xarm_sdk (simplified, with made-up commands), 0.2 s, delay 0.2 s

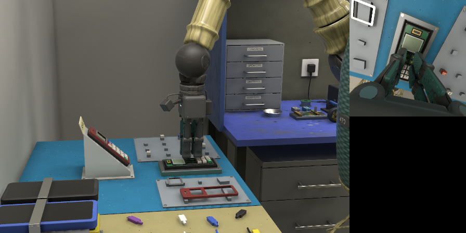R 580 -55 51, 1 0 -100, 8 -100 0, 17. Camera 754 1124 440, -11 -96 -25, -99 11 0
arm.set_servo_cartesian([580.3, -55.4, 50.9, 179.9, -0.4, 4.5])
arm.set_gripper_position(125)

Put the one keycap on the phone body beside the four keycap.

arm.set_servo_cartesian([603.6, -70.8, 54.4, 179.7, -1.2, 35.8])
arm.set_gripper_position(159)
